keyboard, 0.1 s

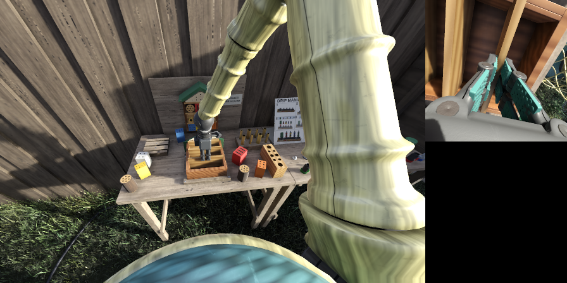R -39 569 511, -1 100 -1, 12 -1 -99, 9. Base. Camera 669, 0 67 74, 100 0 0

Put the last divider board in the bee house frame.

> z10
